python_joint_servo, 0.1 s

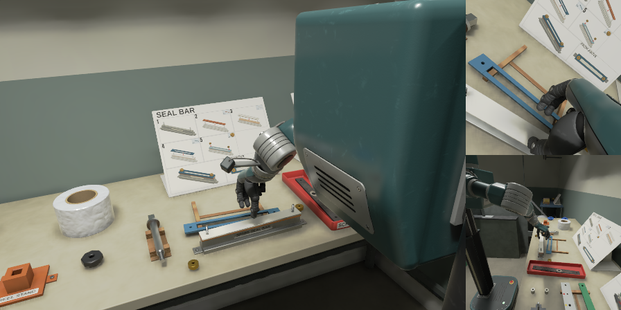R joints 82 21 -116 112 32 -72 108, 471 45 84, -1 3 -100, 100 5 -1, 40, tips 15 19 125, 24 74 125, 6 75 125, -10 40 65, -22 40 58. Torso joints 765. Camera -214 289 526, 89 -27 -37, -31 -95 -5
arm.servo_j([1.431, 0.369, -2.021, 1.949, 0.563, -1.259, 1.881])
arm.gripper.move(0.040)
arm.move_thumb(0.015, 0.019, 0.125)
arm.move_index(0.024, 0.074, 0.125)
arm.move_middle(0.006, 0.075, 0.125)
arm.move_ring(-0.010, 0.040, 0.065)
arm.move_little(-0.022, 0.040, 0.058)
torso.move(0.765)

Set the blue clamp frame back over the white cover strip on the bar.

arm.servo_j([1.454, 0.294, -1.990, 1.811, 0.659, -1.254, 1.863])
arm.gripper.move(0.047)
arm.move_thumb(0.015, 0.016, 0.125)
arm.move_index(0.024, 0.078, 0.125)
arm.move_middle(0.006, 0.078, 0.125)
arm.move_ring(-0.010, 0.040, 0.066)
arm.move_little(-0.021, 0.040, 0.058)
